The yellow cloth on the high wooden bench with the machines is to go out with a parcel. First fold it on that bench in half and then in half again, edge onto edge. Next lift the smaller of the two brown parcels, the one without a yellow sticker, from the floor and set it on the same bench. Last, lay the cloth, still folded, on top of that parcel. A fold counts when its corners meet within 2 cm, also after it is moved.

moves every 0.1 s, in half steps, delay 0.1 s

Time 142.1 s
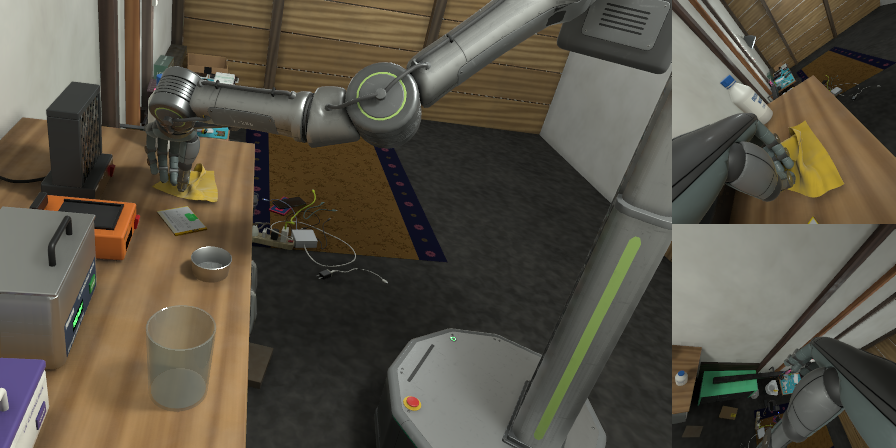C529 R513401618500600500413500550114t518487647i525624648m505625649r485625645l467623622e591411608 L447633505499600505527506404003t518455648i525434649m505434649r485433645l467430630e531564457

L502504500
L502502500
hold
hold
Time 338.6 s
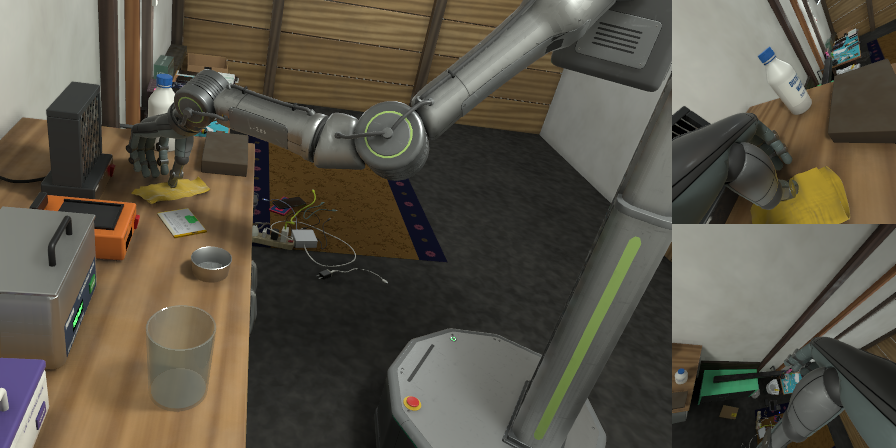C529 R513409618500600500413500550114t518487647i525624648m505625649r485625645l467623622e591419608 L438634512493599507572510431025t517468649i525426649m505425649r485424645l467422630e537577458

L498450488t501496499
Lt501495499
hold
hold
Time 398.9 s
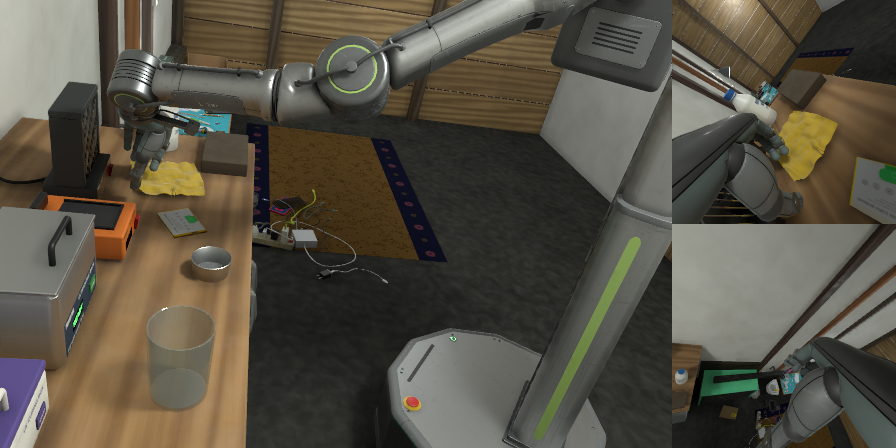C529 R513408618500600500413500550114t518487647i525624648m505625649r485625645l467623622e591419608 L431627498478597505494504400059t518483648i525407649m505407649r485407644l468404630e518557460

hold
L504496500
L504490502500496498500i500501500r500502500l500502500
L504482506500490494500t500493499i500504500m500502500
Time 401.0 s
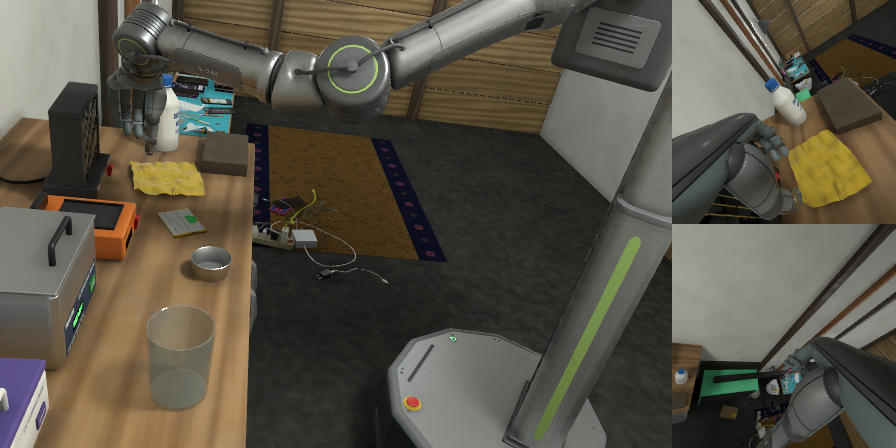C529 R513408618500600500413500550114t518487647i525624648m505625649r485625645l467623622e591419608 L431614506500600500538500407053t518480648i525409649m505409649r486409644l468406630e519557460

L537566545500506500500
L535574541500506500500
L529574533
L521564521500504500500
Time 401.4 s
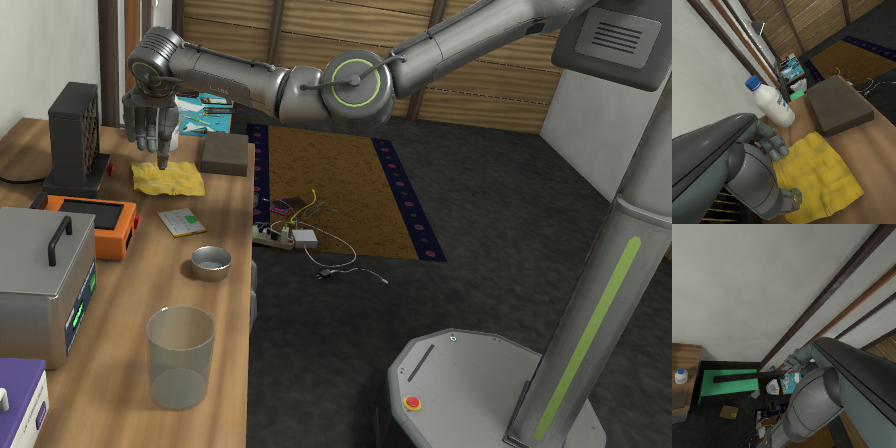C529 R513408618500600500413500550114t518487647i525624648m505625649r485625645l467623622e591419608 L436625512500600500535500406053t518480648i525409649m505409649r486409644l468406630e522563464

L516550512
L508528506
L506512504
hold
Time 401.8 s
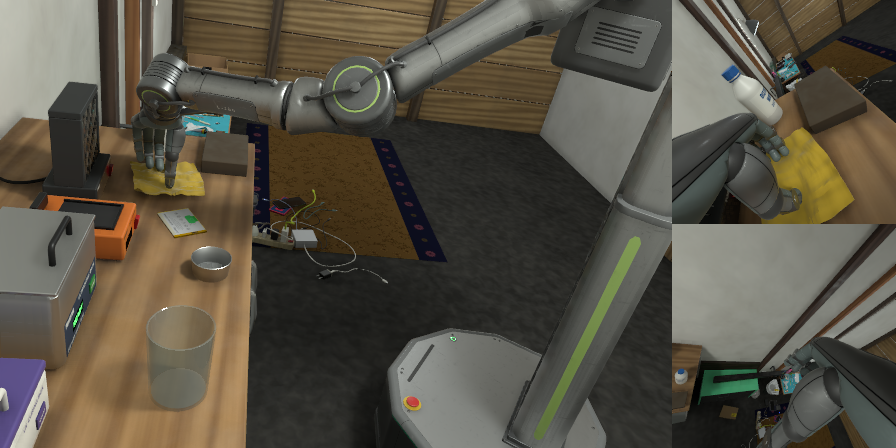C529 R513408618500600500413500550114t518487647i525624648m505625649r485625645l467623622e591419608 L438635515501600500533500406053t518480648i525409649m505409649r486409644l468406630e523566469

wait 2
L504498500
L504500500
L504502500
L504504500
hold
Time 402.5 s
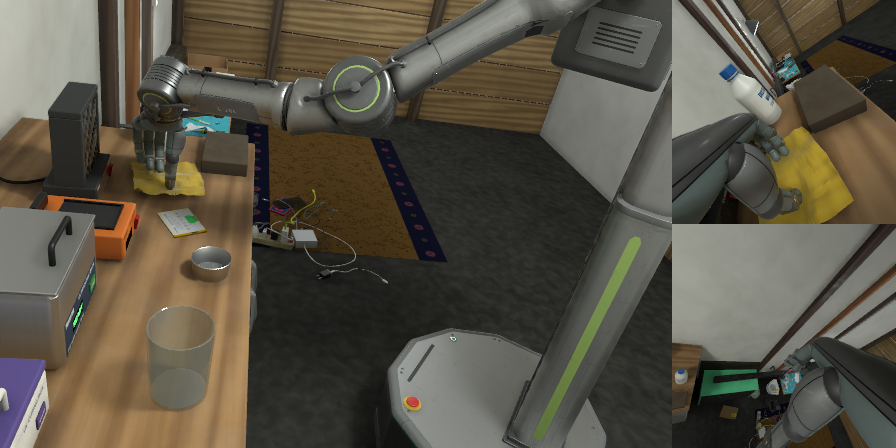C529 R513408618500600500413500550114t518487647i525624648m505625649r485625645l467623622e591419608 L438635515500600500533500406053t518480648i525409649m505409649r486409644l468406630e523566469

Lt500499500
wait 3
Lt500496500i500504500m500503500r500503500l500502500
Lt500495500i500506500m500505500r500505500l500503500
Lt500495500m500505500
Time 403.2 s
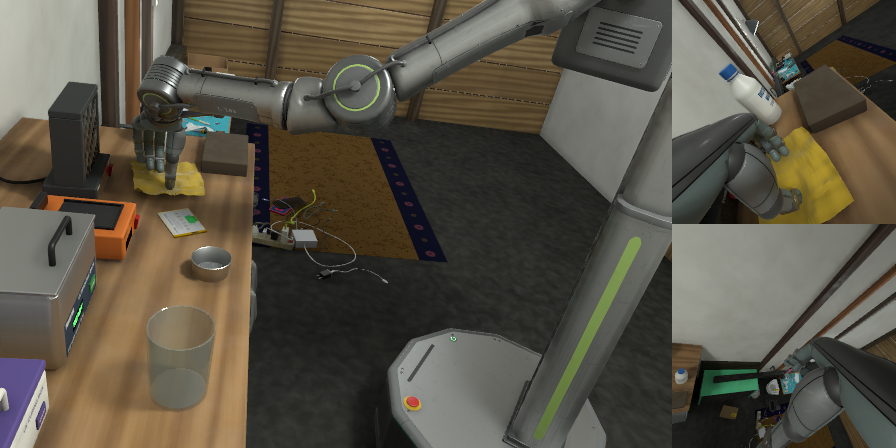C529 R513408618500600500413500550114t518487647i525624648m505625649r485625645l467623622e591419608 L438635515500600500533500406052t518480648i525410649m505410649r486409644l468407630e523565469

Lt500495500i500506500m500505500r500505500l499503500
Lt500495500i500506500m500505500r500505500l499503500
Lt500495500i500506500m500505500l500503500
Lt500494500i500506500m500505500r500504500l500504500
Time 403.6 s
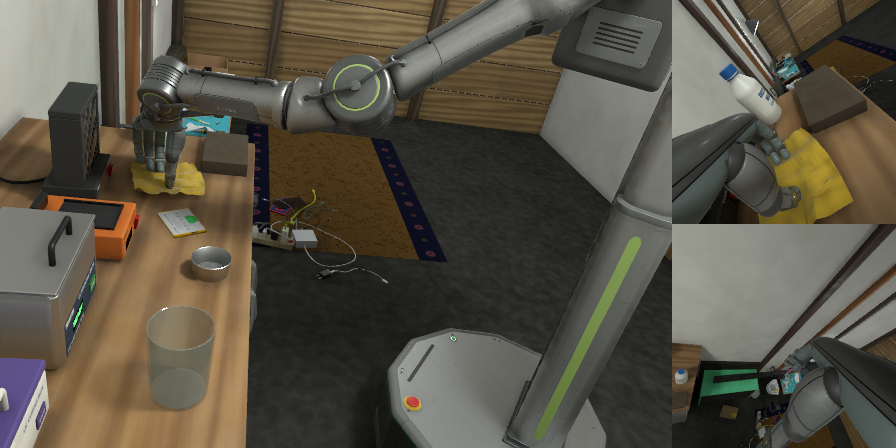C529 R513408618500600500413500550114t518487647i525624648m505625649r485625645l467623622e591419608 L438635515500600500533500406041t518476648i525417649m505417649r486416644l467411630e523565469

Lt500494500i500506500m500505500r500504500l500504500
Lt500493500i500506500m500505500r500504500l500504500
Lt500493500i500506500m500505500r500504500l500505500
Lt500492499i500506500m500505500r500504500l500505500
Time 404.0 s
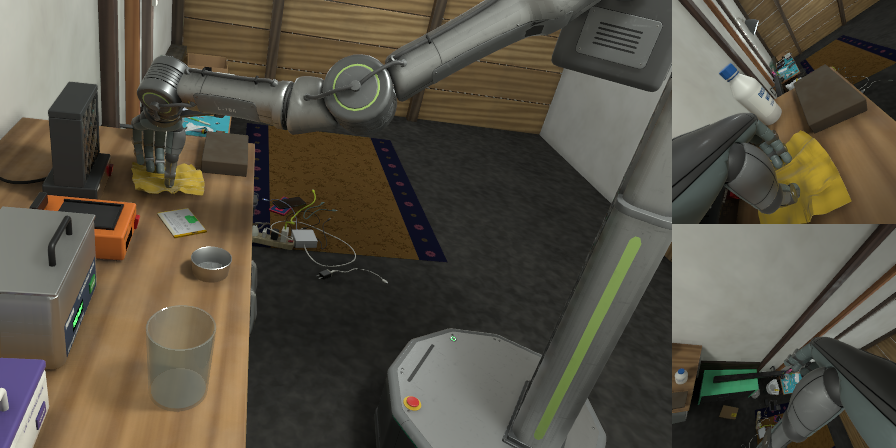C529 R513408618500600500413500550114t518487647i525624648m505625649r485625645l467623622e591419608 L438635515500600500533500406030t518472649i525424650m505423649r486421644l467415630e523565469

L504504500t500492499i500506500m500505500r500504500l500505500
L504502500t500493499i500506499m500505500r500504500l500506500
Lt500495500i500506500m500505500r500504500l500506500
L506504498t500496500i500506500m500505500r500504500l500506500
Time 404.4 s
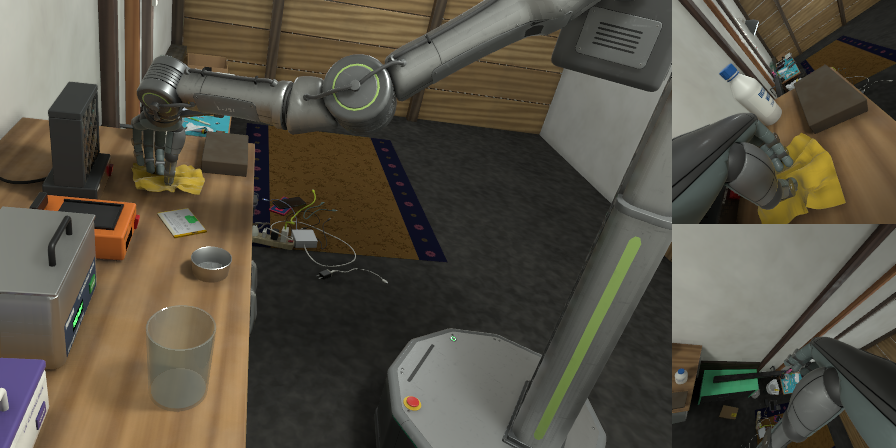C529 R513408618500600500413500550114t518487647i525624648m505625649r485625645l467623622e591419608 L438635516500600500533500406015t518464648i525432649m505429649r486426644l467422630e523565470

Lt500496500i500505500m500505500r500504500l500506500
Lt500495500i500506500m500505500r500504500l500506500
Lt500495500i500506499m500505500r500504500l500506500
Lt500494500m500505500r499505500l500506500
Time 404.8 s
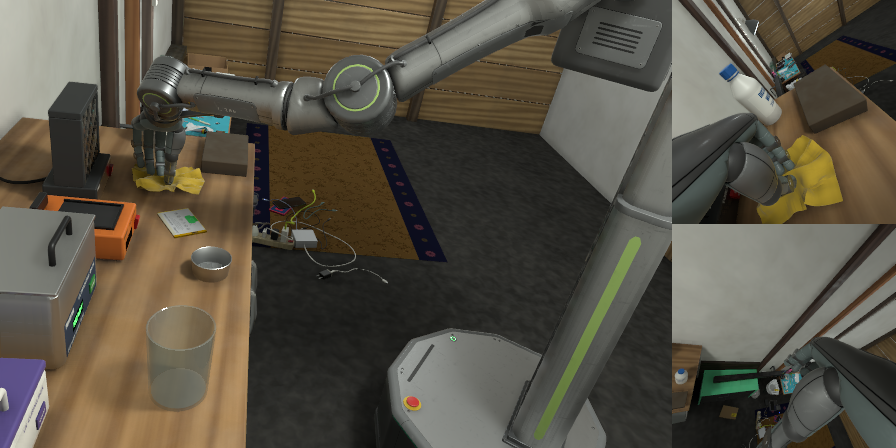C529 R513408618500600500413500550114t518487647i525624648m505625649r485625645l467623622e591419608 L438635515500600500533500406005t518460648i525438650m505435649r486431645l467430630e523566469

L504506500t500493500m500505500r500505500l500506500
Lt500492499m500505499r500505500l500506500
L504506500t501491498m500502499r500506500l500505499
L504504500t502481493i499509496m500505497r500506500
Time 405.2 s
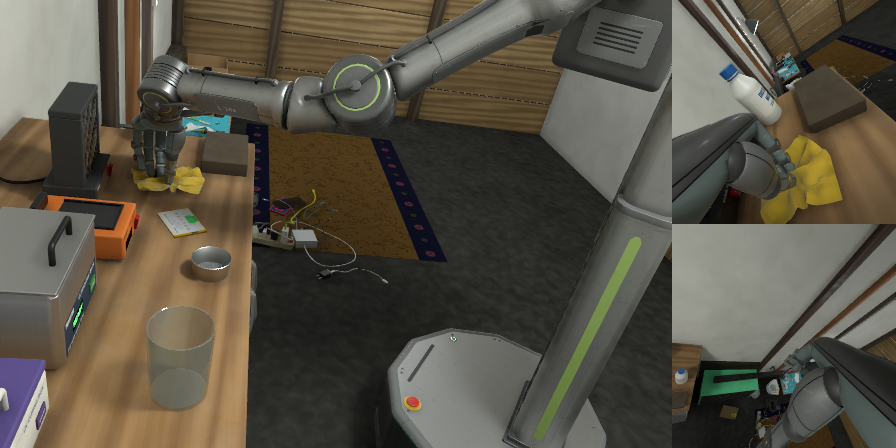C529 R513408618500600500413500550114t518487647i525624648m505625649r485625645l467623622e591419608 L438635515500600500533500406000t518458649i525441649m505440650r485437645l467437631e523565469

Lt503471489i499514494m500507496r500504500
Lt503469487i498516493m501508496
hold
L506504500
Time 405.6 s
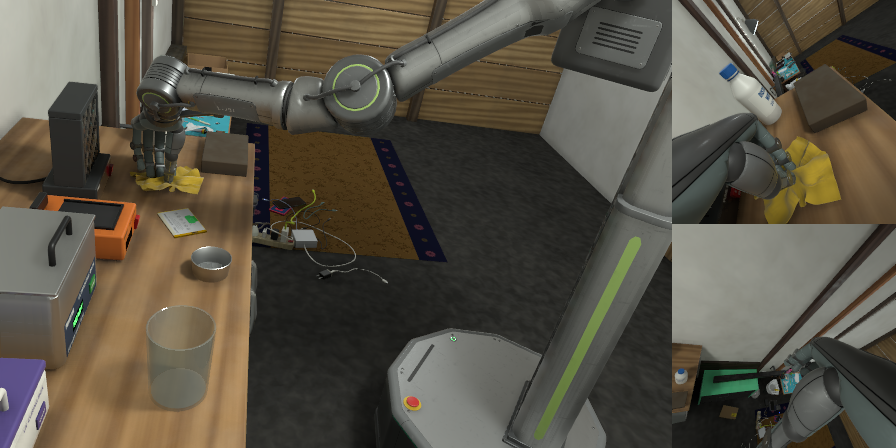C529 R513409618500600500413500550114t518487647i525624648m505625649r485625645l467623622e591419608 L438635515500600500533500406000t518455648i525440649m505442649r485443645l467441629e523565469

hold
hold
hold
L506478500
L508452500498496500500
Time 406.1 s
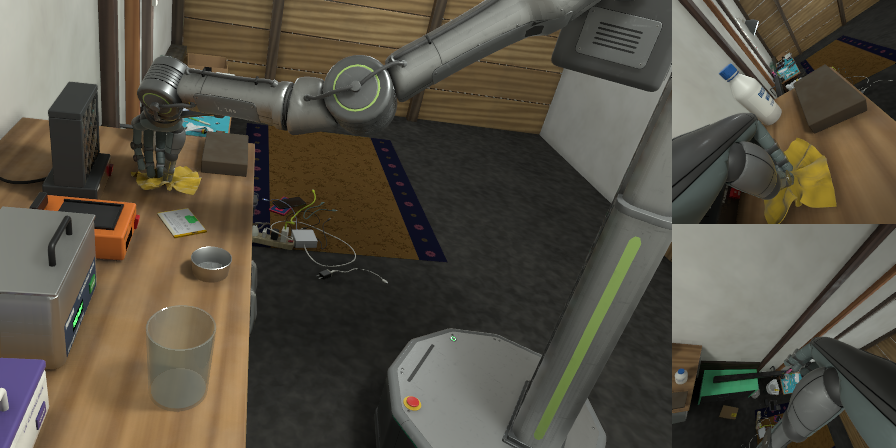C529 R513408618500600500413500550114t518487647i525624648m505625649r485625645l467623622e591419608 L438635515500600500533500406000t516454648i521440649m506442649r485443645l467441629e523566469

L514426498498490500500
L522418499496482498500
L534432497494472496500
L540452495492464494500
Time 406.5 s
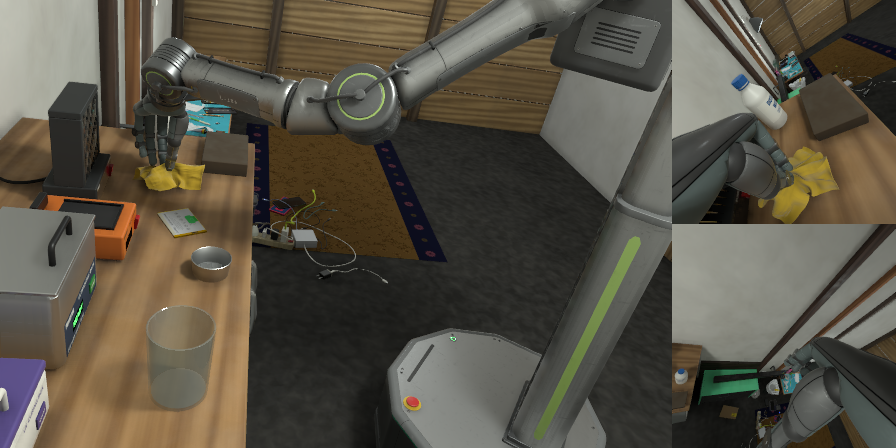C529 R512408618501600500413500550114t518487647i525624648m505625649r485625645l467623622e591419608 L440626515501600499537499407000t516454648i520439649m506442649r485443645l467441629e525567463

L544472495490460492500
L542480497490458492500
L542484497490458492500
L544484497490458492500
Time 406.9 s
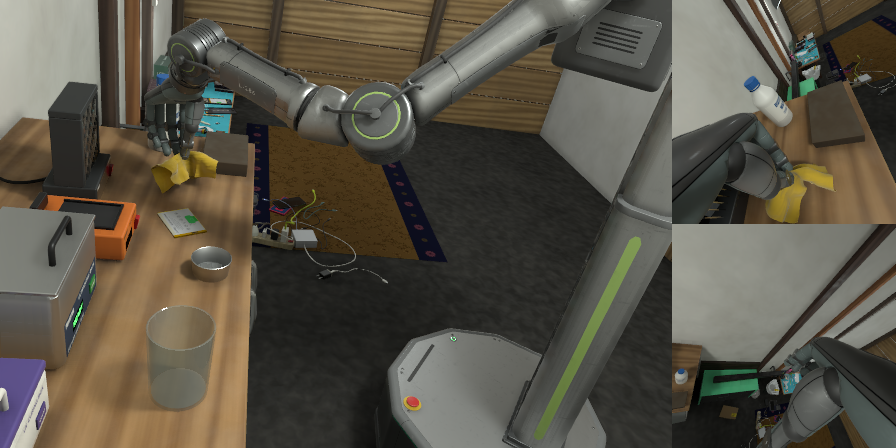C529 R513408618500600500413500550114t518487647i525624648m505625649r485625645l467623622e591419608 L447620514505600494557492418000t516454648i520439649m506442649r485443645l467441629e531572458

L544484495490458492500
L546484495490458492500
L544486495490458490500
L546490495490460488500
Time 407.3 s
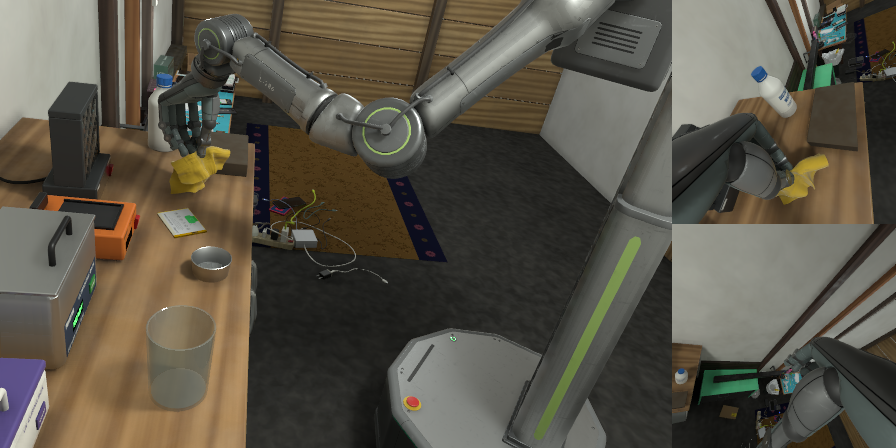C529 R513408618500600500413500550114t518487647i525624648m505625649r485625645l467623622e591419608 L454618513512599491575485435000t516454648i520439649m506442649r485443645l467441629e536576456

L546494497492460486500
L548498497492462484500
L550502497493462480500
L550506497493462478500
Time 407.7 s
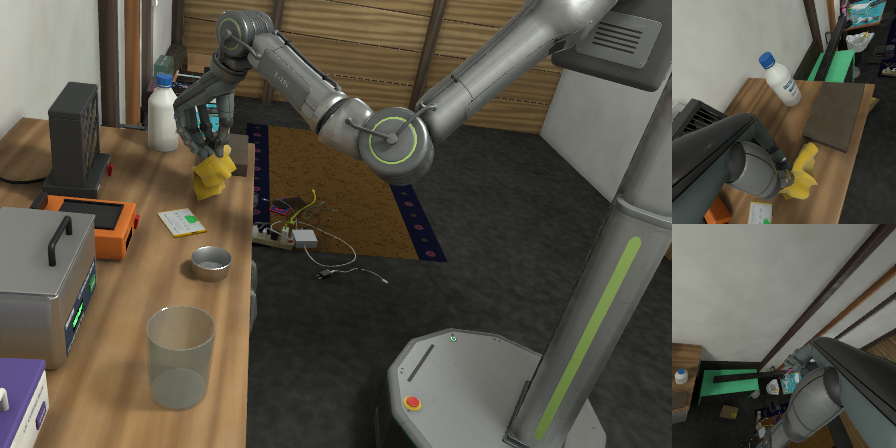C529 R513408618500600500413500550114t518487647i525624648m505625649r485625645l467623622e591419608 L462617512522597491586476456000t517454648i520439649m506442649r485443645l467441629e539579458

L550508497495464478500
L550508497495464478500
L552508497495464476500
L552508497495464476500
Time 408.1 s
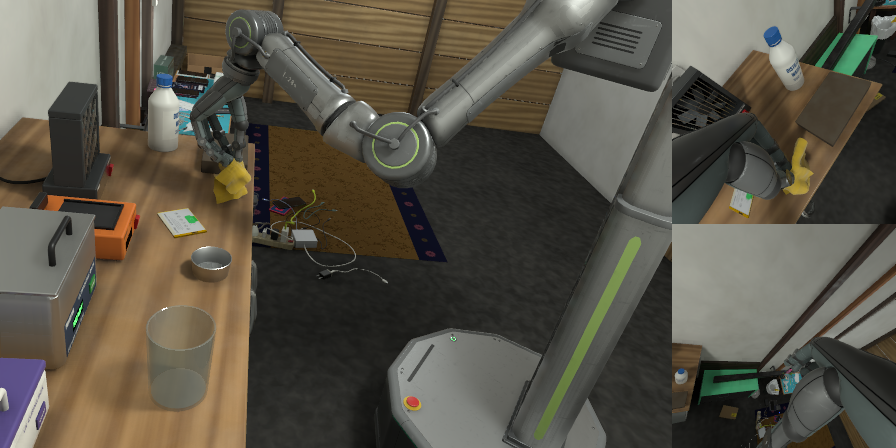C529 R513408618500600500413500550114t518487647i525624648m505625649r485625645l467623622e591419608 L471618512536593494590464476000t517454648i520439649m506442649r485443645l467441629e541581460

L552510497495464476500
L550510497495464478500
L550508497495466478500
L546508497497468480500
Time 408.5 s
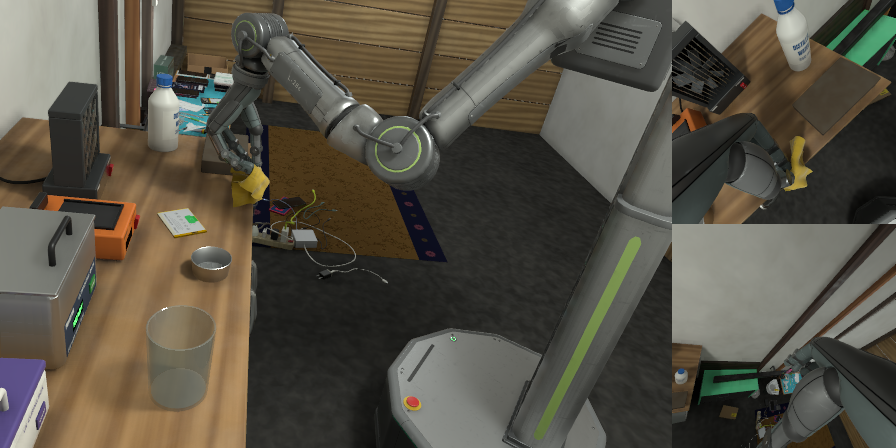C529 R513408618500600500413500550114t518487647i525624648m505625649r485625645l467623622e591419608 L480620511549587501587451497000t517454648i520439649m506442649r485443645l467441629e543583461

L532504497496478486500
hold
hold
hold
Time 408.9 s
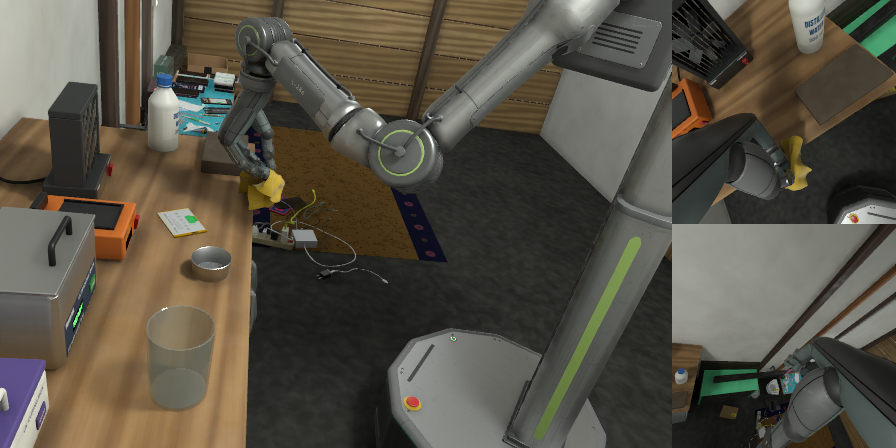C529 R513408618500600500413500550114t518487647i525624648m505625649r485625645l467623622e591419608 L486621511556583507582444511000t517454648i520438650m506442649r485443645l467441629e544584461

hold
hold
hold
L502500500
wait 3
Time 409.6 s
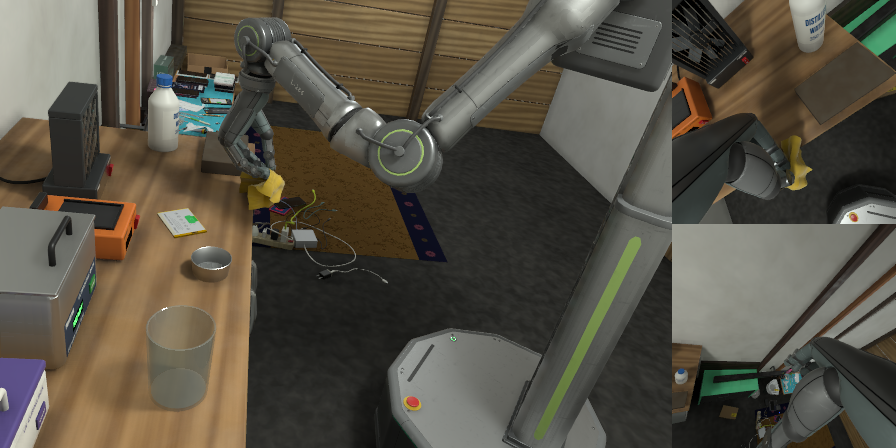C529 R513408618500600500413500550114t518487647i525624648m505625649r485625645l467623622e591419608 L486621511556582507582443511000t517454648i520438650m506442649r485443645l467441629e544584462

hold
L518514503502500490500
L530534505505500480500
L528552505505500476500
L510558504505500478500
